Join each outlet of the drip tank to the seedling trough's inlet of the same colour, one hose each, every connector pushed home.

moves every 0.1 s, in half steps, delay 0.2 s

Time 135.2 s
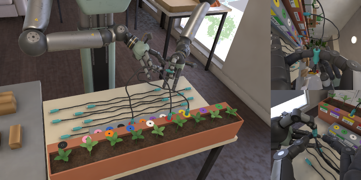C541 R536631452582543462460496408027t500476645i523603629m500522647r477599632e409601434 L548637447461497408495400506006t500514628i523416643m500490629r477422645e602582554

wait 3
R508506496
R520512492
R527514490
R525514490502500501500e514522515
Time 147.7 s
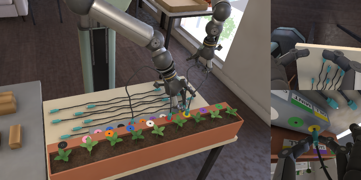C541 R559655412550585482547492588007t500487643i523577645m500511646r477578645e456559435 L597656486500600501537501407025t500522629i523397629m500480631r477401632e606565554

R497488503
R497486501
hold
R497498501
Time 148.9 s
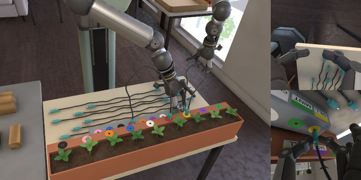C541 R559656412550585481547492588007t500487643i523577645m500511646r477578645e456560435 L597656486500600501537501407025t500522629i523397629m500480631r477401632e606565554

hold
hold
R497506501
hold
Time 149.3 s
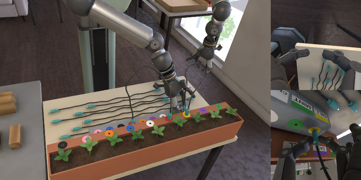C541 R559656412550585481547492588006t500487643i523577645m500511646r477578645e456561436 L597656486500600501537501407025t500522629i523397629m500480631r477401632e606565554

R497510501
R496514501
R495518502
R495518502
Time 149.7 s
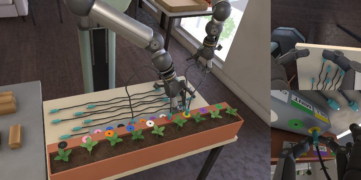C541 R559656412550585481547492588006t500487643i523577645m500511646r477578645e456561436 L597656486500600501537501407025t500522629i523397629m500480631r477401632e606565554

R497520503
R497514501
R495518502
hold
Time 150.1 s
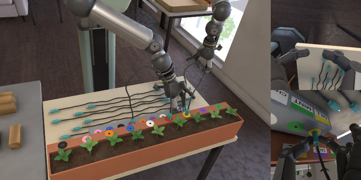C541 R559658412550585481547492588006t500487643i523577645m500511646r477578645e457562436 L597656486500600501537501407025t500522629i523397629m500480631r477401632e606565554

R495520502
hold
hold
R497506501t500525486i500501500m500459471
R497510503t500517492i500508496m500470482r500507497
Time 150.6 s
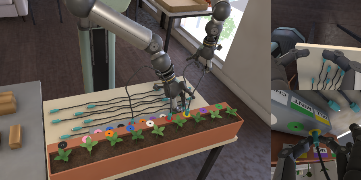C541 R559658412550584481547491588006t500487643i523577645m500511646r477578645e457562436 L597656486500600501537500407025t500522629i523397629m500480631r477401632e606565554

R497506503t500503499i500517491m500491495r500517491
R495498502t500493502i500519489m500506501r500523485
R495496502t500492502i500517488m500508501
R495492502t500492502i500510491m500508501
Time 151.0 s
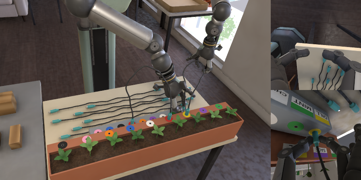C541 R559657412550585482547492588010t500486643i523592638m500513646r477593637e456562436 L597657486500600501537501407025t500522629i523397629m500480631r477401632e606565554

R495486502i500507494r500507494
R492484504t500498500i500504496m500501500r500504496
R485478505i500504496r500504496
R478468509
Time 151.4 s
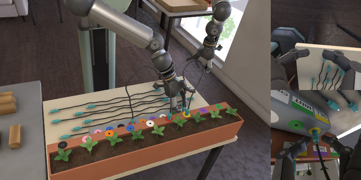C541 R559656412550585482547492588024t500479645i523599632m500520647r477600632e456561435 L597656486500600501537501407025t500522629i523397629m500480631r477401632e606565554

R471458517
R464456530
R460458547e469460487
R457462563
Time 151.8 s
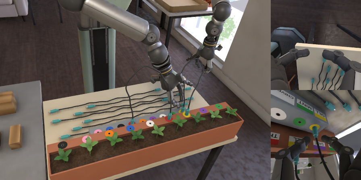C541 R554649415550585481547492588023t500479645i523602629m500520647r477602629e451556432 L597656486500600501537501407025t500522629i523397629m500480631r477401632e606565554

R456470571
R460476573
R469482557
R478488539e497486501
